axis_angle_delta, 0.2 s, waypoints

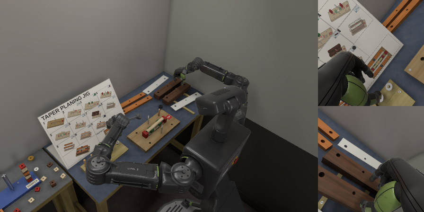R 560 -479 136, 1 0 -100, 100 -1 1, 27, tips 15 18 124, 15 76 125, 7 43 74, -10 40 66, -21 39 60. L 524 117 129, 0 0 -100, -93 36 -1, 19, tips 15 -23 124, 15 -71 126, 6 -43 75, -10 -40 66, -21 -39 60. Base. Camera -189 710 1204, 44 -58 -68, -75 -65 7

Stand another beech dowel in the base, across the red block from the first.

right position: 0.0 0.0 0.0; gripper: 2.7; thumb: 0.0 -0.1 0.0; index: 0.0 0.0 0.0; little: 0.0 0.0 0.0
left position: 0.6 5.1 -0.4; rotation: 0.01 0.01 1.00 8.0; gripper: 1.9; thumb: 0.0 0.0 0.0; index: 0.0 0.0 0.0; middle: 0.0 0.0 0.0; ring: 0.0 0.0 -0.1; little: 0.0 0.0 0.0
base: 0.0 0.0 0.0
